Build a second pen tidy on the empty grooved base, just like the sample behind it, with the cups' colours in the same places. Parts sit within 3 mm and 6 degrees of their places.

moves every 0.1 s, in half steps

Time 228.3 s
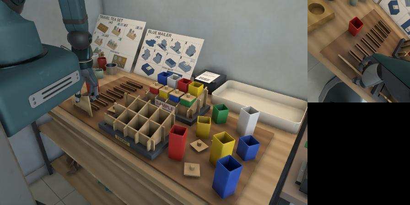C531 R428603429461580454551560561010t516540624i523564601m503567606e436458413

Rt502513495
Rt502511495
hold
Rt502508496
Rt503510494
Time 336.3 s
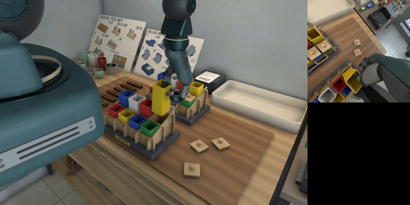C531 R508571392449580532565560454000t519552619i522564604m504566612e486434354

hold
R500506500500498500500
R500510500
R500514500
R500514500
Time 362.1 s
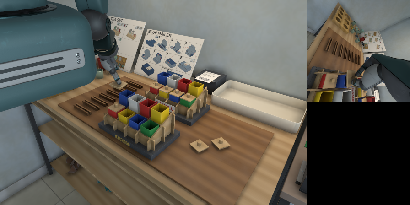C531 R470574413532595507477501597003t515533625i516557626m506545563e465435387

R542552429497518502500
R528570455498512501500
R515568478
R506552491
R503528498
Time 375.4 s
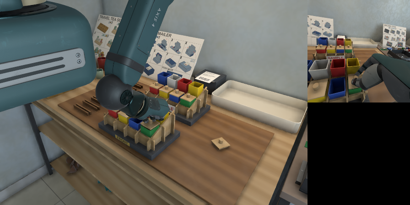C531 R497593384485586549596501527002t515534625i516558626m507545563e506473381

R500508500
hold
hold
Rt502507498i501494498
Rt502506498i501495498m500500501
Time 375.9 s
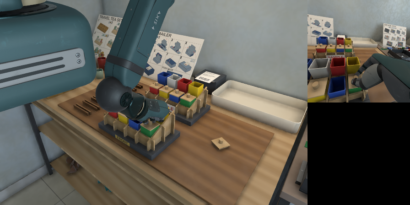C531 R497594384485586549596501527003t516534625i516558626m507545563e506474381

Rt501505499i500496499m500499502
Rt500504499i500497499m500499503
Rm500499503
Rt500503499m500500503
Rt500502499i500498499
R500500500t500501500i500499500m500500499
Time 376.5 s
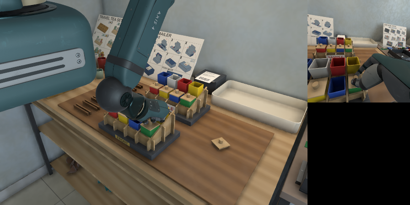C531 R497594384485586549596501527003t516533624i516558625m507544567e506474381

R500498500t500499500i500501500
Rt500497500i500503500
Rt500495500i499505500
hold
Rt500499500m500500502
R500498500i500501500
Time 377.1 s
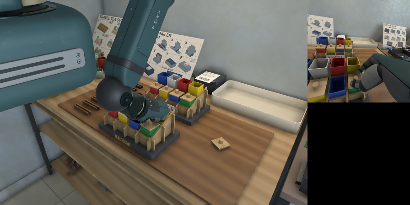C531 R497594384485586549596501527010t516528625i515564626m507544566e506474381

R500492500t499501500m500498504
R500480500m500498504
R504460499499498498500m500499504
R513444498493494493500
R545448504480482480500
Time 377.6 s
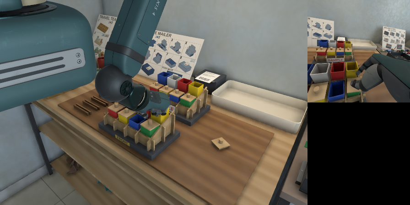C531 R498588384485586548596501528009t515529625i515564626m507542571e506465380

R578464506467468464500m499501502
R600488506460460457500
R604510506455456457500
R607524506454456459500m500501501
R607532506455454460500
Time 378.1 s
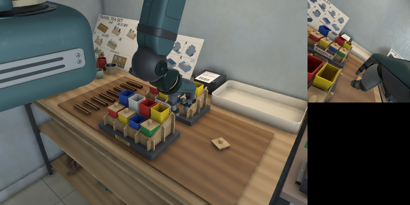C531 R523585384509599512577485562009t515529625i515564626m506543574e512451369

R609538505455454460500
R606546505454454463500
R599552505458456468500
R587558505463462472500
R556556502476476482500
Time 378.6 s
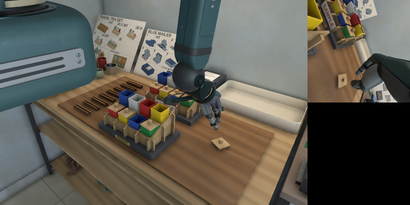C531 R549596384537592486545496589010t515529625i515564626m506543574e520461364

R524550501489488490500
R504530499
R500512500
hold
hold
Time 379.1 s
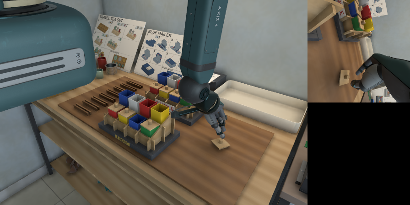C531 R554605384544588482538500593010t515529625i515564626m506543574e521469364

Rt500496500i500504500
hold
hold
hold
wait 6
R500514500
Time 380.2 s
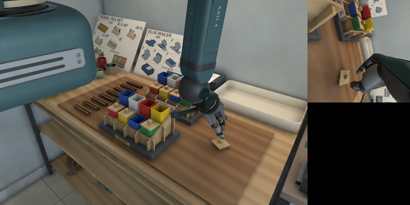C531 R554605384544588482538500593015t515525625i515568626m506544574e521468364

R500528500
R500532500
R500526500
R500520500
R500514500
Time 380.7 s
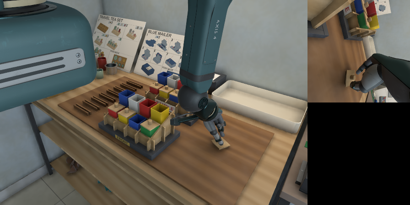C531 R554611384544588482538500593015t515525625i515568626m506544574e522475365

R500508500
hold
R500500500
hold
Rt500507500i500493500
hold
Rt500506500i500493500
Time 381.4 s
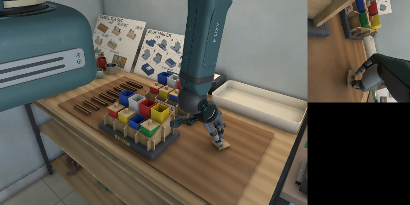C531 R554613384544588482538500593008t515530625i515563626m506544574e522476365

Rt500505500i501493500
Rt500505500i501493500
Rt500505500
Rt501504499i501494498
Rt501508497i501491496m500500497
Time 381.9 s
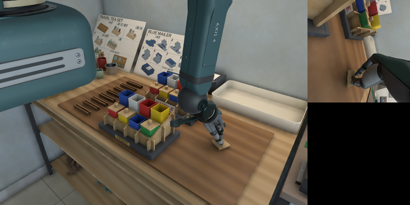C531 R554612384544588482538500593002t515534625i516558627m506544574e522476365

Rt501509497i501490496
Rt501509497i501491497m500500497
Rm500500497
Rm500500497
hold
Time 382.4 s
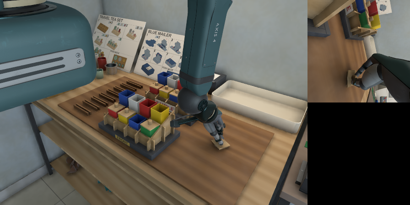C531 R554613384544588482538500593002t515534625i516557626m506544569e522476365

R500498500m500500497
R500490500
R500478500
R500466500m500500497
R499460498
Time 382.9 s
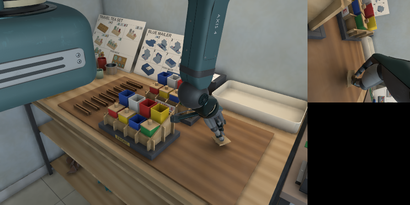C531 R554607384544588482538500593002t515534625i516557626m506544565e522472365

R500458500
R500462500m500501498
R500476500
hold
hold
R502500499
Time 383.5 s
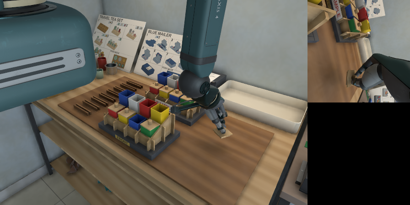C531 R554601384544588482538500593002t515534625i516557626m506545563e521465364

hold
hold
R497478499
R491454501
R466438503500494500500
R439436506500488500500
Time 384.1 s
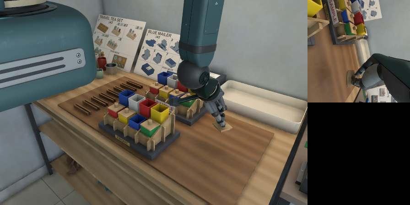C531 R551593385544588483536500593002t515534625i516557626m506545563e518457364

R416438510500484500500
R404444510498482501500
R397452510498480501500
R392458511501478502500
R389464513501478502500
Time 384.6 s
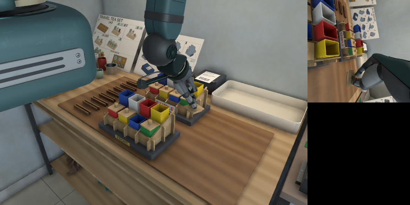C531 R527579388547588490520500598002t515534625i516557626m506545563e506443370

R387468514502476503500
R387476514503476505500
R387484514503476505500
R385500513503474508500
R390518515503476508500
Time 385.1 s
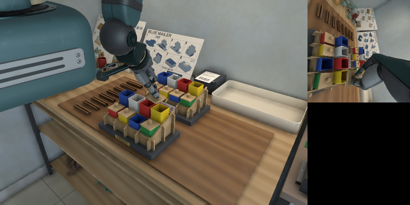C531 R498573391544590502499499600002t515534625i516557626m506545563e489439381

R420550509502482506500
R457574507502490503500
R481572503
R491554501
R496530501
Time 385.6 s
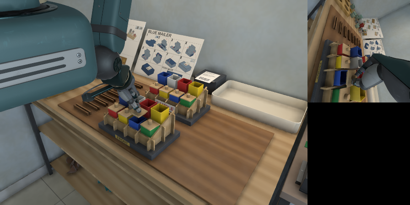C531 R487588393541591507490497599002t515534625i516557626m506545563e484457391

hold
hold
R500500500
hold
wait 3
R500506500
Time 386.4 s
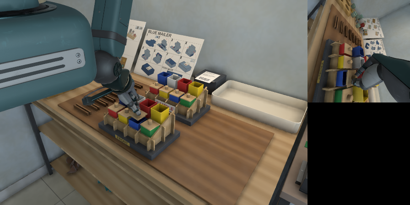C531 R486590393541591507490497599002t515534625i516557626m506545563e484459392

R499512498
R500514500
R500512500
R499512498
R499512498501500502500
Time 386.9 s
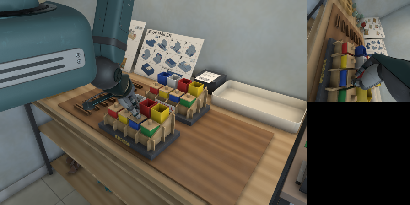C531 R486593393541591507490497599002t515534625i516557626m506545563e484463393

R498508501
hold
R500500500500500500500
hold
Rt500507498i501492498
Rt500506498i501494498m500500501
Rt501505498i501495498m500499502
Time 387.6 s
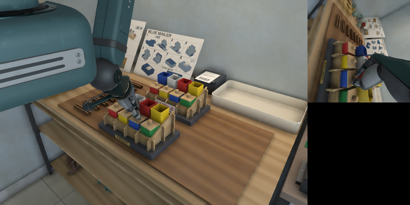C531 R486594393541591507490497599003t515534624i516558626m506545563e484464393

Rt501504499m500499503
Ri501496499m500499503
Rt500503499m500500503
Ri500497499m500500503
Rt500502499i500497499
Rt500501500i500499500m500500499
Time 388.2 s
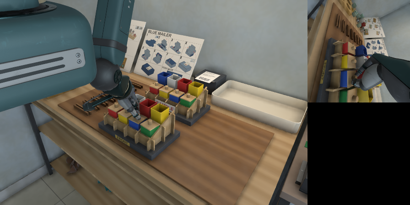C531 R486594393541591507490497599003t515533624i516558626m506544568e484464393

R499498498t500499500i500501500m500500498
Rt500497500i500503500
Rt500495500i500505500
hold
Rt500499500i499504500m500500502
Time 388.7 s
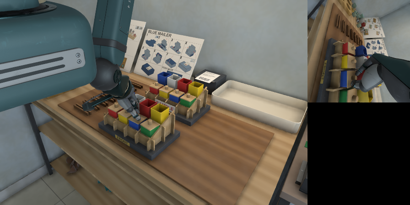C531 R486594393541591507490497599010t514528624i516563626m507544567e484464393

R500498500
R500490500i500501499m500500502
R500476500m500500502
R502456499m500500502
R502440499m500500502
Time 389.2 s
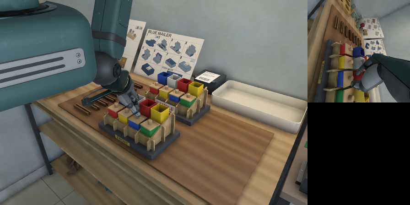C531 R486589393541591507490497599010t515529624i516564625m507544570e484458392

R500440500i499500500m500500502
R500452500m500500502
R500474500m500500502
R502490499m499500502
hold
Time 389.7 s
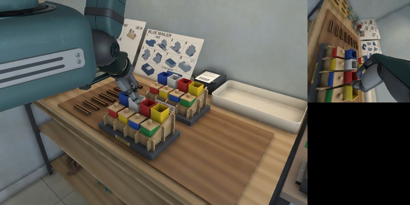C531 R486579393541591507490497599010t515529624i515565625m506544573e482447388

Rm500500501
R501498502t500494500i500506500m500500501
R505480511t501482500i500518500
R509460525t501480500i500520500
R513442535
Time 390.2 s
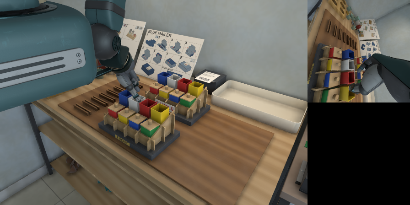C531 R487575395541591507490497599033t515514625i515580625m506544574e481441386

R516434540
R516438535
R512452526
R507474514
R502490506
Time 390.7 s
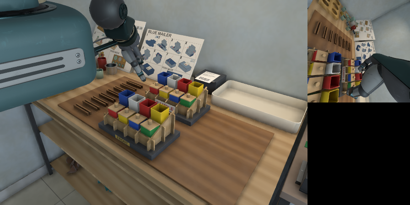C531 R490561403541591507490497599042t515508624i515586625m506544574e477425375

hold
R500500500
hold
hold
hold
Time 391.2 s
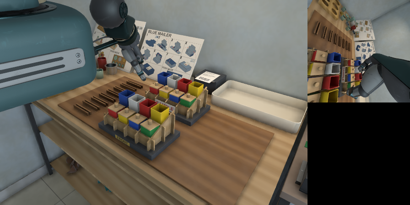C531 R490561403541591507490497599042t515508624i515586625m506544574e477425375

hold
hold
hold
hold
hold
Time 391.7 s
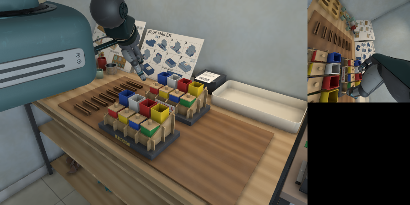C531 R490561403541591507490497599042t515508624i515586625m506544574e477425375

done
